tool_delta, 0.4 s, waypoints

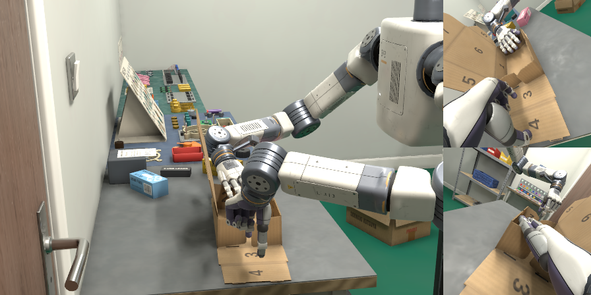R 61 577 1391, 28 90 -33, 19 -39 -90, 28, tips 51 105 74, 27 144 97, 4 153 102, -17 144 97, -40 125 81. L 55 516 1067, -1 100 3, 25 3 -97, 46, tips 15 -5 123, 15 -88 124, 6 -43 74, -10 -40 66, -21 -39 60. Base. Camera 582, -1 28 96, 100 2 0

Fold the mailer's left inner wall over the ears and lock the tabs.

R500494511501502501502t498498503i500500500m500499500l500499503 L487524520507499524495t500497493i500503493m500500500r500500501l500500501 B500499500
